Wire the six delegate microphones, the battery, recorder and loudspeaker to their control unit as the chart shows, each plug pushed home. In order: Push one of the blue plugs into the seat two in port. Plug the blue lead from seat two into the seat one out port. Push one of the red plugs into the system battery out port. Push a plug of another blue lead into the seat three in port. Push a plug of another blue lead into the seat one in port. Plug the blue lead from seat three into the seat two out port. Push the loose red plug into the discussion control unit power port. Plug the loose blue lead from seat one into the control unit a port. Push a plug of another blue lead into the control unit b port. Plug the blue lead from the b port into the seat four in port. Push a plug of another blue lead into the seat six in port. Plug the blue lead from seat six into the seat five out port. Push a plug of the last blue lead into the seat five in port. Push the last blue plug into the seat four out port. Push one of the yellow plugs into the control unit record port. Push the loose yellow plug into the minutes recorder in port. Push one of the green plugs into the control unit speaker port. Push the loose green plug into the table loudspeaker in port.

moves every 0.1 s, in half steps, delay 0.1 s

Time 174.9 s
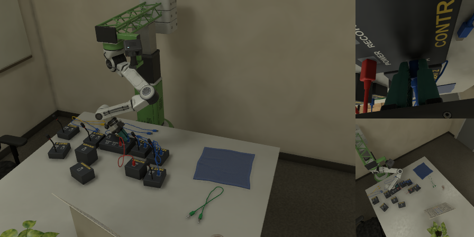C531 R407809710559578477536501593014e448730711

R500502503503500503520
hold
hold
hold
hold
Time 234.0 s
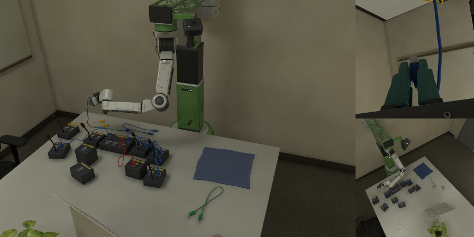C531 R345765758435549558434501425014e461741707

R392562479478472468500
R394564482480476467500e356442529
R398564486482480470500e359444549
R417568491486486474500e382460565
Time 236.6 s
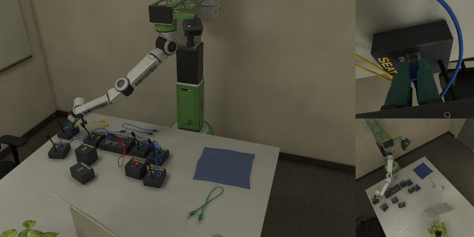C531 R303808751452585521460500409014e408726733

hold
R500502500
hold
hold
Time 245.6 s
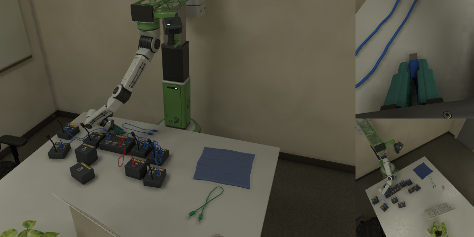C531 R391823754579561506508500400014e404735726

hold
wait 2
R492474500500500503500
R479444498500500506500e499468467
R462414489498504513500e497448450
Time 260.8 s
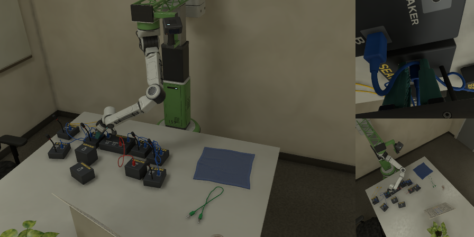C531 R355811723451585521462500408022e458725703

hold
R503498500
R509484497
R516468493e516474485
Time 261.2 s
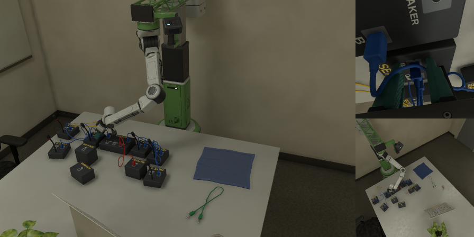C531 R356811723451585521462500408034e458725703

R521452491
R527438488
R527418488
R524410491
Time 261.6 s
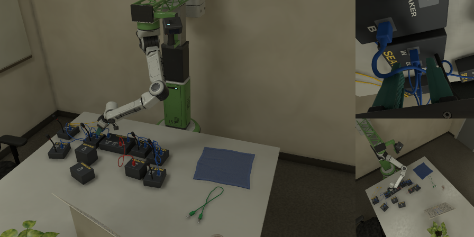C531 R360800721451585520462500408034e463718700

R514440498
R503476500
hold
hold
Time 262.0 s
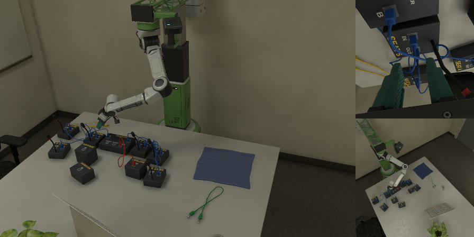C531 R363789720451585520462500408034e469711697

R503472503497502494500e490470484
R505444509496502487500e478442471
R512436519488502470500e446420460
R518450527481502454500e406416460
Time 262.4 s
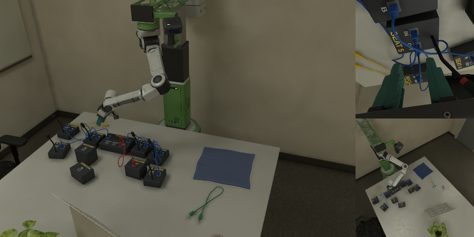C531 R363783721455587519461500408034e467705694

R520472530477504447500e376424469
R523494530476504446500e362444485
R523508533474504444500e353464502
R523518533474504444500e354484518
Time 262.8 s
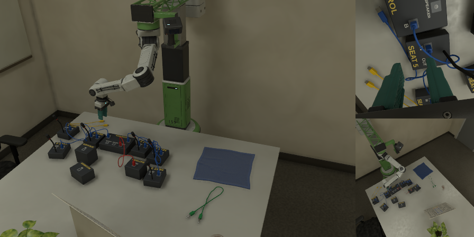C531 R368777728493600503459500409034e444690688

R525528532474504444500e359504532
R525534532474504444500e360518548
R525540535474504444500
R523546533473504446500
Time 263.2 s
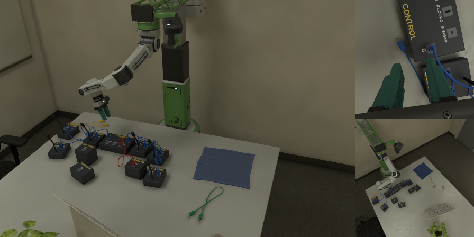C531 R373783734532593484456500410034e414690694

R523554533473504446500
R522562532474502447500
R519578529476502451500e420588610
R516590526477504458500e438594620
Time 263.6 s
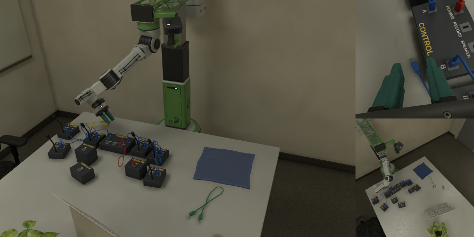C531 R378795741565569468455501411034e391703712

R511584520484504471500e465584602
R507566510492502486500e486560569
R501540501e496530534
hold
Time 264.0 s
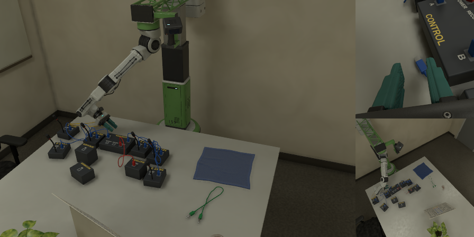C531 R380811744576552461453501411034e382720733

hold
hold
R512510492500502500496
R522520485500504500500
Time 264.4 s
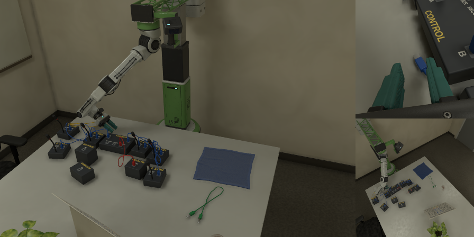C531 R380812744575553460453500412034e382722734

R526524481500504500500
R524524482499504501500
R522526485
R516526488
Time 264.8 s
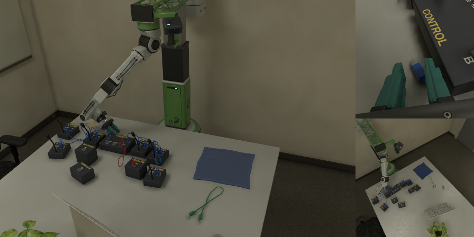C531 R385818740574553458451500413030e385724733

R512524492
R507520496
R501512499
R500504500
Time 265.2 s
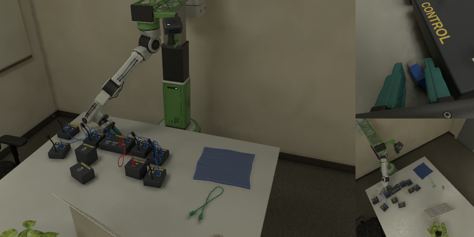C531 R388822739574553458451500413030e387727734

hold
R500500500501500501470
hold
hold
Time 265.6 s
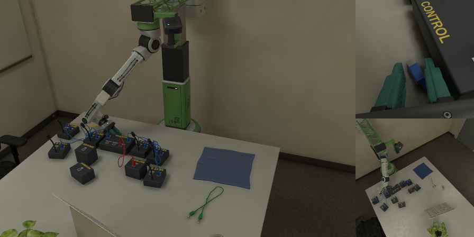C531 R388823739574553458451500413030e387727734

hold
hold
hold
hold
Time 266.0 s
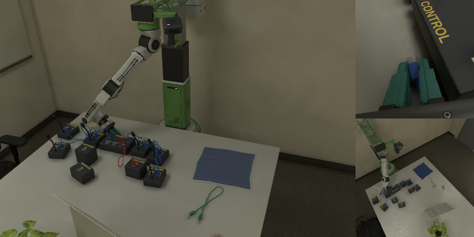C531 R387823738574553458451500413017e387727734

hold
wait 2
R503470506e493478481
R505438511e491454462
R508406520
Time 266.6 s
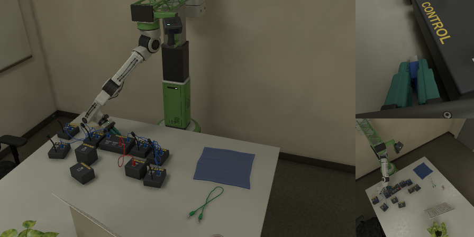C531 R388821739573553458450500413014e387726733

R512390530
R515384541
R520390547e494448470
R519410543
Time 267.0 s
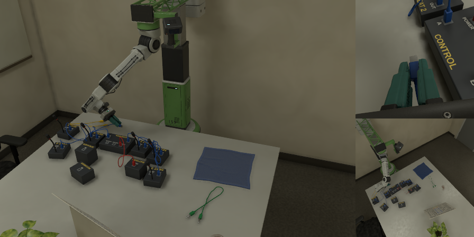C531 R390799745573554458450500413014e387713722

R513436534e487470495
R508466520e487480501
hold
hold
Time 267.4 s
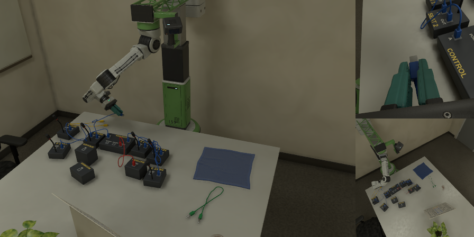C531 R393785752573553458450500413014e384706720

hold
hold
B501497500
B503490500
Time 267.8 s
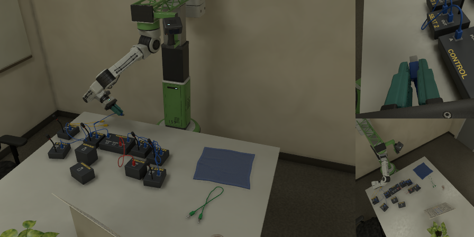C531 R393785752574553458451500413014e384706720

R499500501 B506479500
B510468499
B513460499
B515452499
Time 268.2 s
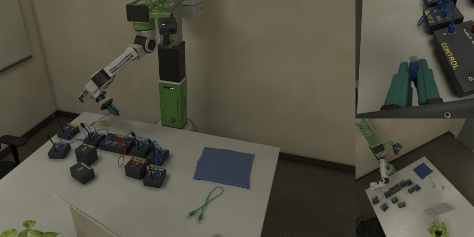C531 R386785753573553458450500413014e375706720

B516445499
B518441499
B519440499
B518440499
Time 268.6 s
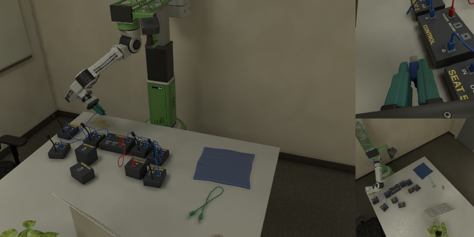C531 R358785756573553458450500413014e350706723

B517442499
B516446499
B515453499
B512462499
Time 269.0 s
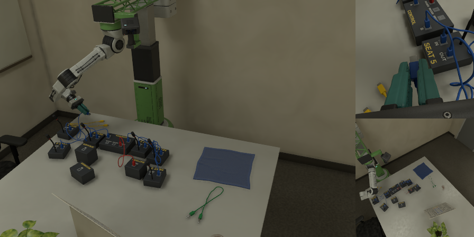C531 R335785758573553458450500413014e323706725

B509471499
B505482500
hold
hold
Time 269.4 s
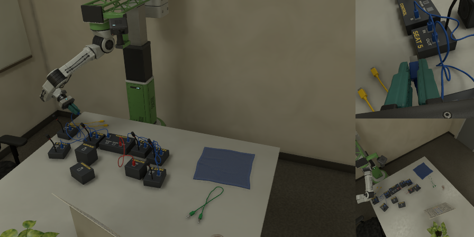C531 R318785759573553458450500413014e309706727

hold
hold
hold
R500494500 B500500500
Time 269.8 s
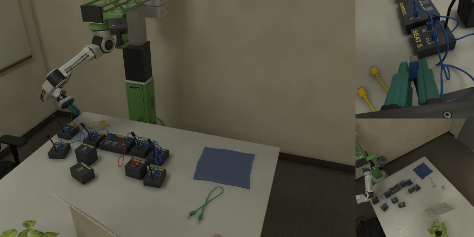C531 R318785759573553457450500414014e309706727

R497470494494494506500
R495444489487488510500e496446479
R492432477477478516500e494420473
R487436471468470525500e502424470
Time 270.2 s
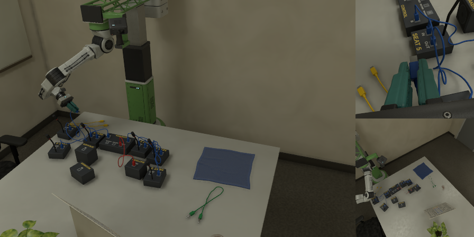C531 R317779758573554458454494412014e309700724

R484446466465464527500e516442468
R484458466464462529500e521450469
R484466466463462527500
R484472466464462526500
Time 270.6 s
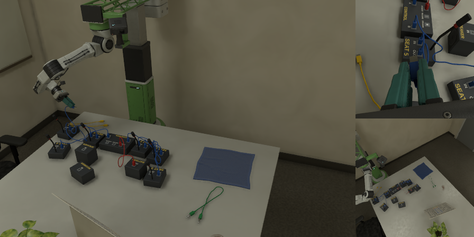C531 R314767751572559462480465408014e311686718

R485476464464462526500
R484478463464462526500
R484482466465462525500e517464483
R484484466465460525500
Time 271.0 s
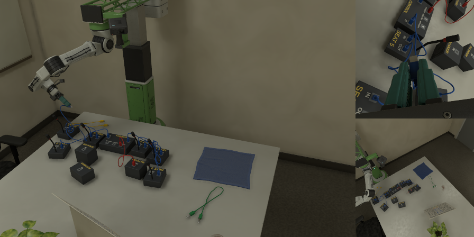C531 R311762744570563466514441420014e315679713

R484488466465460525500
R484490466467458523500
R484492466467458523500
R484494466467458523500
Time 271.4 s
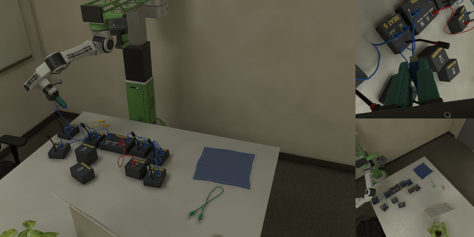C531 R307760736568567470546430446014e319674710

R485496464467458523500e517478489
R482498464468456522500e516488490
R484502466470456520500e523498486
R484504466468454519500
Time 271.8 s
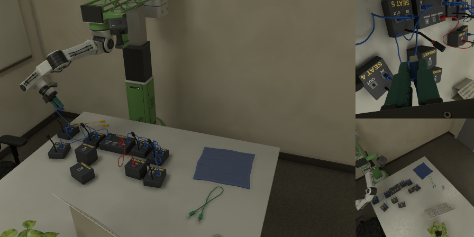C531 R304759729565572475570431482014e323670707

R484506466468454519500
R484508466468454519500
R485514464470454518500
R484514466471454516500
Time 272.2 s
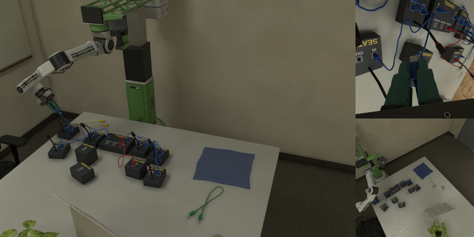C531 R300760721562576480578442523014e327671705

R484518466471452516500e504506496
R484522466471452516500
R484528466471452516500
R484538466471452513500
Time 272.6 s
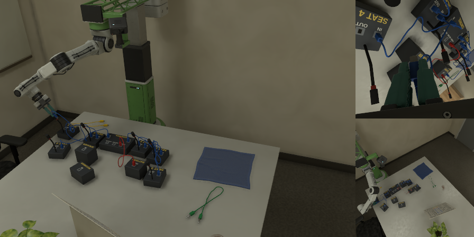C531 R297764714559579485569460561014e328672704

R484540466471450513500
R484550466471450513500e496530504
R484566466473450512500e494544508
R484584468476452512500e490568512
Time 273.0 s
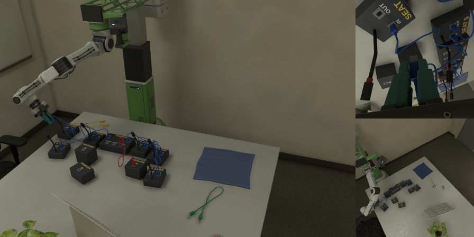C531 R293773706556582489544482588014e328679704

R488602473479460509500e490584521
R491610479484470507500e492600530
R495596489490482504500
R497572494
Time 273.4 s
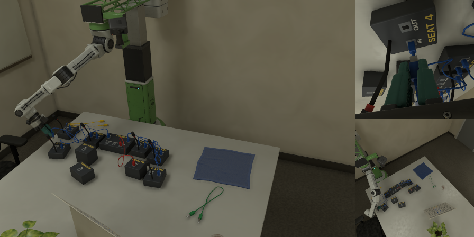C531 R290794700554584494515498599014e326697709

R499538499497500503500
R500512500
hold
hold
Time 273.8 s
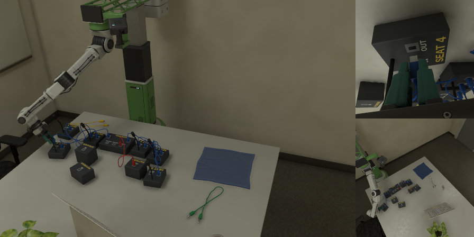C531 R290803700553585493512501599014e325705713

hold
hold
R499508501501498499500
R499516501
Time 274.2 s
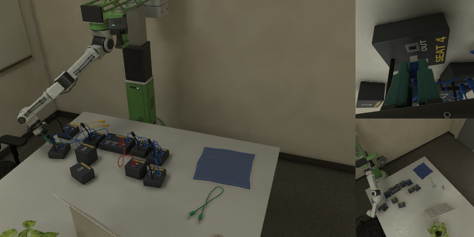C531 R290803700553585493512500599014e325704712

R500518500501500499500
R500514500
R501514501
R500512500
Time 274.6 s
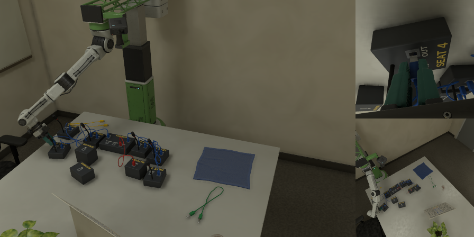C531 R290806700554584495511499599014e323708715

hold
R501502501
hold
hold
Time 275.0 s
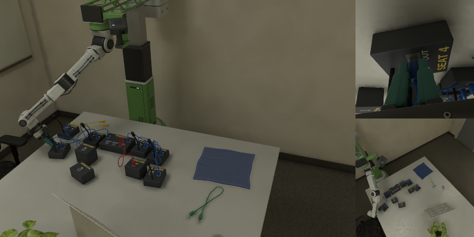C531 R290808700554584494512500599014e323709716

R501508501
R501516501
R501520501
R501520501
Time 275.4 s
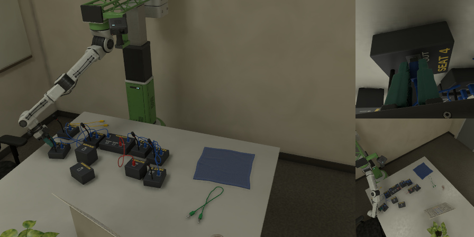C531 R290809700554584494512500599014e323710717

hold
hold
hold
R501504501
R499500501501500501520
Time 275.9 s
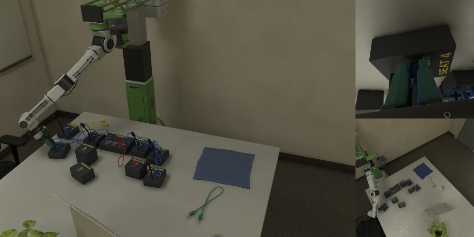C531 R290811700554584494511500599014e322711718

hold
hold
hold
hold
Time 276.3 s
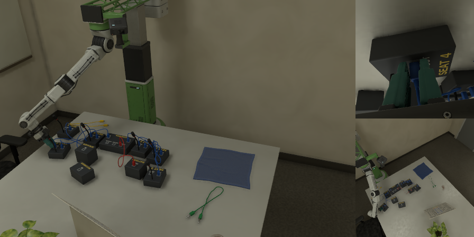C531 R290811700554584494512499599017e322711718

hold
R500496500
R493482501
R483466502
